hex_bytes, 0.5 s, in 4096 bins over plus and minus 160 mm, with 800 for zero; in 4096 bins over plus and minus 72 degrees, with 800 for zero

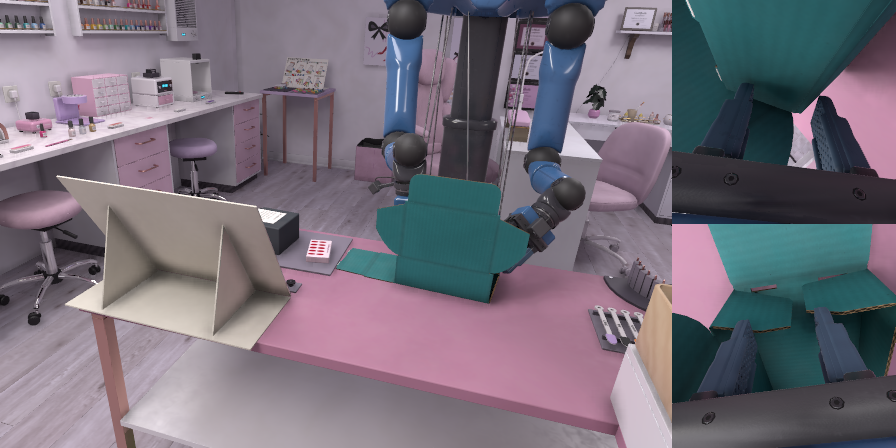R 190 467 1004, 7 99 -11, 36 8 93, 51. L 375 449 912, -73 54 -42, 67 70 -26, 51. Base. Camera 546, 1 39 92, 100 -4 0

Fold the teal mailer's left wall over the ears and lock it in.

8008008008008008007059088409364F67FFA83774800800800
